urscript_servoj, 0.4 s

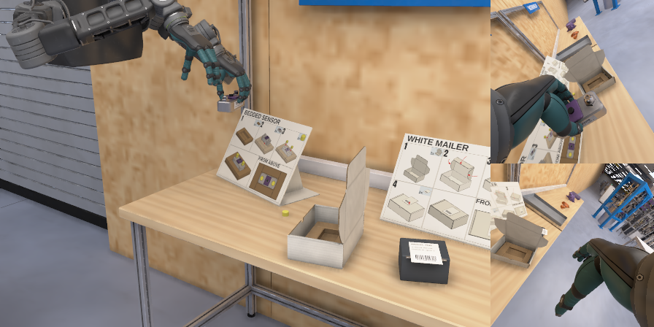R joints 79 37 -66 95 -127 85 -129, 637 -151 526, 0 0 -100, 100 0 0, 96, tips 15 -12 123, 21 106 124, 4 106 125, -13 107 122. L joints 40 31 -47 122 19 -108 67, 497 130 409, -1 0 -100, -96 -28 1, 44, tips 15 -17 124, 20 -76 125, 4 -76 126, -13 -76 121. Torso joints 607. Base. Camera 1637 -1181 758, -61 73 -31, 77 63 -2
servoj([1.3757, 0.6474, -1.1530, 1.6520, -2.2224, 1.4787, -2.2486]) # right
rq_move(0) # right
set_thumb([0.015, -0.012, 0.123]) # right
set_index([0.021, 0.106, 0.124]) # right
set_middle([0.004, 0.106, 0.125]) # right
set_ring([-0.013, 0.107, 0.122]) # right
servoj([0.7025, 0.5400, -0.8222, 2.1301, 0.3274, -1.8919, 1.1659]) # left
rq_move(137) # left
set_thumb([0.015, -0.017, 0.124]) # left
set_index([0.020, -0.076, 0.125]) # left
set_middle([0.004, -0.076, 0.126]) # left
set_ring([-0.013, -0.076, 0.121]) # left
set_torso([0.607])
set_base([0.000, 0.000, 0.0000])

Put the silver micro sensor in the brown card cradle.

servoj([0.7054, 0.5388, -0.8196, 2.1310, 0.3301, -1.8961, 1.1644]) # left
rq_move(176) # left
set_thumb([0.015, -0.040, 0.119]) # left
set_index([0.020, -0.064, 0.123]) # left
set_middle([0.004, -0.069, 0.124]) # left
set_ring([-0.013, -0.073, 0.121]) # left
set_base([0.125, 0.002, -0.0132])
